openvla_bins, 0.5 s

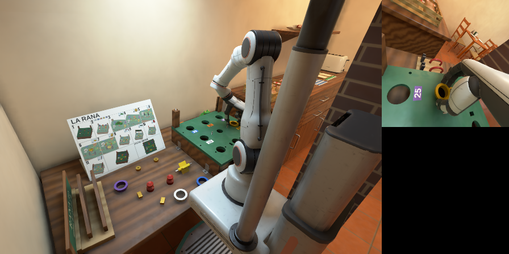R 269 -30 1179, -5 84 53, 99 -5 16, 50, tips 22 30 176, 34 101 178, 9 101 178, -14 61 80, -31 59 72. Base. Camera 705, 5 -85 -52

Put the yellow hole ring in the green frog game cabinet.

128 127 128 128 128 128 97 127 108 132 129 139 131 128 139 131 128 128 128 128 128 128 128 128 128
